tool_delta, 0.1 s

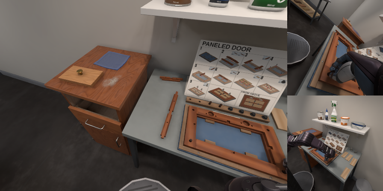R 487 454 73, 0 100 3, -82 -2 57, 2, tips 13 31 104, 20 46 105, 5 46 106, -9 35 50, -18 34 46. Base. Camera 515, 0 74 67, 100 0 0

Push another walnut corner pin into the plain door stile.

R500500503500500500498t499505498i499497499m500497499r500499501l500500500 B500500500
